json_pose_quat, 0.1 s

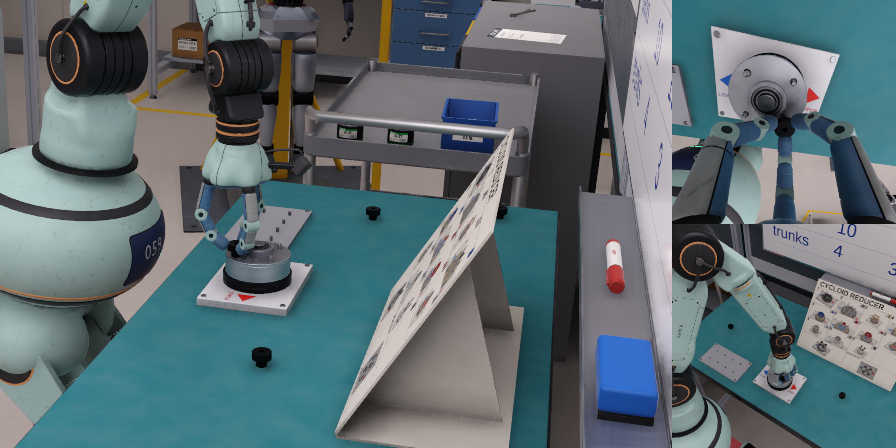R 249 -177 80, 0 0 -100, -32 -95 0, 19, tips 0 -17 146, 16 8 146, -14 10 145. Base. Camera 662 -1606 656, -17 92 -34, 98 20 5
{"arm": {"position": [0.249, -0.177, 0.080], "rotation": [0.001, -0.986, 0.165, 0.000], "gripper": 0.019, "thumb": [0.000, -0.017, 0.146], "index": [0.016, 0.008, 0.146], "middle": [-0.014, 0.010, 0.145]}, "base": [0.000, 0.000, 0.000]}

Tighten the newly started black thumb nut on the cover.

{"arm": {"rotation": [-0.001, -0.911, 0.412, -0.004], "gripper": 0.004, "thumb": [0.000, -0.004, 0.140], "index": [0.000, -0.001, 0.137], "middle": [0.000, 0.000, 0.136]}}
